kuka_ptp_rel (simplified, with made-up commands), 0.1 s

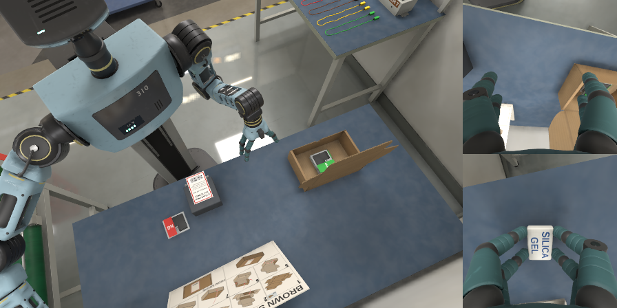R joints 53 68 -82 61 91 -60 -158, 438 -545 840, 0 0 -100, -87 50 0, 31, tips 19 -23 131, 19 24 131, -19 24 131, -19 -24 131. L joints -16 9 5 143 13 -112 -95, 341 254 967, 27 -3 -96, 18 98 1, 112, tips 19 66 132, 19 -66 131, -19 -66 131, -19 66 131. Torso joints 797. Base. Camera 602 -43 1811, -33 22 -92, 67 74 -7

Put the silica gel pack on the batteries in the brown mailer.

R: PTP_REL {A1 0.62, A2 0.83, A3 0.24, A4 6.20, A5 -2.55, A6 -1.38, A7 4.46}
R: GRIP(16.6)
L: PTP_REL {A1 0.05, A2 0.00, A3 -0.02, A4 -0.05, A5 -0.01, A6 -0.01, A7 0.01}
